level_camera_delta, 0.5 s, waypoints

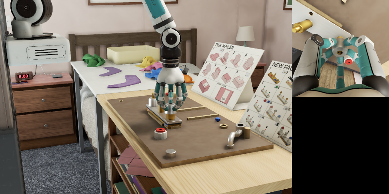R 85 356 1198, 0 100 0, -9 0 -100, 36, tips 0 -28 146, 25 -8 146, 15 20 147, -15 20 147, -26 -8 146. Base. Camera 457, -1 26 97, 100 2 0

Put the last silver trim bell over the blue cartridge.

R500507500500501500485t500506498i493502497m495493496r506494497l507502497 B500500500
